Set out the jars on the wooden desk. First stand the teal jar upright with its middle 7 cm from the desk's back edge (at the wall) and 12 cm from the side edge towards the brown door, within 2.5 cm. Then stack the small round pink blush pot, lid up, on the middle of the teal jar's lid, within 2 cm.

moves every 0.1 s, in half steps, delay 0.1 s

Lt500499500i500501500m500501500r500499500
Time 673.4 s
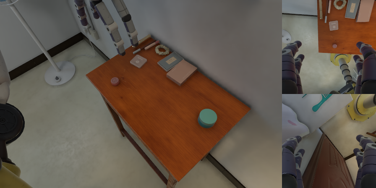C558 R489611055500600500490500600201t529383735i529616735m471616735r471384735e375531026 L459607389500600500569500427202t529617735i529383734m471383734r471617734e346552402

L507502495500492500500t500488500i500512500m500512500r500488500
L518504487500480500500i500512500m500512500r500488500
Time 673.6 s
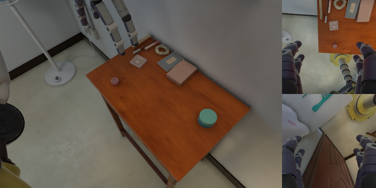C558 R489611055500600500490500600201t529383735i529616735m471616735r471384735e375531026 L459607389500600500570500429199t529613735i529387735m471387735r471612735e346552402

L532506474500466500500t500490500i500511500m500511500r500489500
L541508467498454500500t500494500i500511500m500511500r500489500
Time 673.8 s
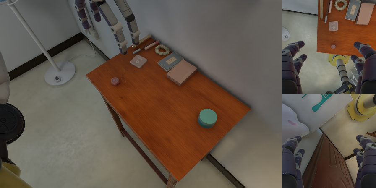C558 R489611055500600500490500600201t529383735i529616735m471616735r471384735e375531026 L462608386499600500578501437182t529604735i529396735m471396735r471604735e348547400

L552512459498442500500t500495500i500511500m500511500r500489500
L563514453498432498500t500495500i500511500m500511500r500489500e546420456
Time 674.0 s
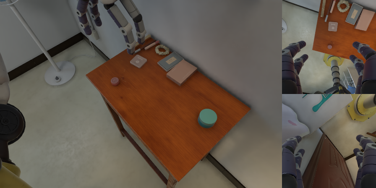C558 R489611055500600499490500600201t529383735i529616735m471616735r471384735e375531026 L467609383498600500589502454171t529600735i529404735m471404735r471596735e353540397

L570516446495426497500t500493500i500511500m500511500r500489500e552416449
L572516444495424497500t500492500i500511500m500511500r500489500e556446471
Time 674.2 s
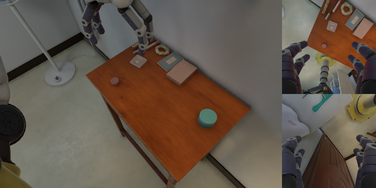C558 R489611055500600499490501600201t529383735i529616735m471616735r471384735e375531026 L475610377497600500598502480160t529596735i529410735m471410735r471590735e360530391

L576518443495424495500t500492500i500511500m500511500r500489500e561472490
L576520445493426493500t500491500i500511500m500511500r500489500e558492505
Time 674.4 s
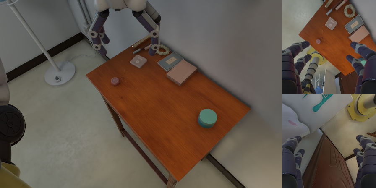C558 R489611055500600499490501600201t529383735i529616735m471616735r471384735e375531026 L482613371498600499600502508148t529591735i529417735m471417735r471582735e368525388

L576520441493426493500t500491500i500512500m500512500r500489500e557500511
L576522441492424491500t500491500i500512500m500512500r500488500e558514521
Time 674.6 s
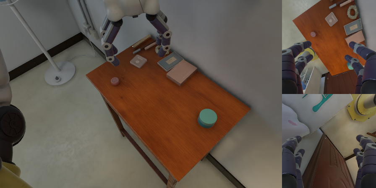C558 R489611055500600499490501600201t529383735i529616735m471616735r471384735e375531026 L490614365499600497594502535134t529584735i529425735m471425735r471575735e375523388

L576524443494426491500t500491500i500512500m500512500r500488500e557510513
L574524443494426491500t500490500i500512500m500512500r500488500e557510513
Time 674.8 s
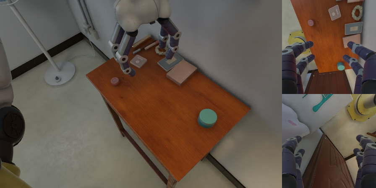C558 R489611055500600499490501600201t529383735i529616735m471616735r471384735e375531026 L498617359502600497580501559121t529579735i529432735m471432735r471568735e382522388

L573524439494424491500t500490500i500512500m500512500r500488500e560508508
L574528441494426491500t500490500i500512500m500512500r500488500e559506505
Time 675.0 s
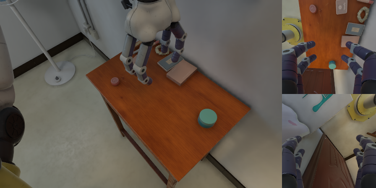C558 R489611055500600499490501600201t529383735i529616735m471616735r471384735e375531026 L506620353504600497561499579107t529572735i529440735m471440735r471561735e390522387

L574530443494426491500t500489500i500512500m500512500r500488500e565510504
L574530443494426491500t500489500i500512500m500512500r500488500e568516507
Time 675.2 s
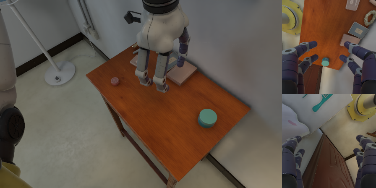C558 R489611055500600499490501600201t529383735i529616735m471616735r471384735e375531026 L514623347507600499536499593092t529565735i529447735m471447735r471553735e398521386

L572532444494426491500t500488500i500512500m500512500r500488500e572518505
L572534444496426490500t500488500i500505500m500506500r500494500e577516500
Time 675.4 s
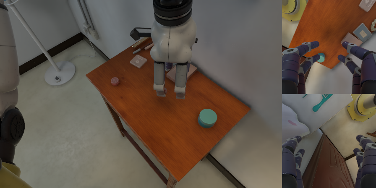C558 R489611055500600499490501600201t529383735i529616735m471616735r471384735e375531026 L521626341509600500510499600077t529557735i529454735m471455735r471546735e406522385

L574536441498428490500t500488500i500505500m500505500r500495500e585520496
L572538444499436492500t500488500e588524496
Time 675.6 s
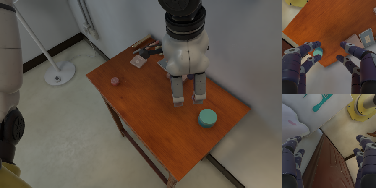C558 R489611055500600499490501600201t529383735i529616735m471616735r471384735e375531026 L529630335510599504482498598067t529549735i529457735m471457735r471543735e416522383

L566540447499444492500t500493498i500514497m500513497r500486497e586530496
L561538452499452492500t500496500i500501500m500501500r500499500e578526491
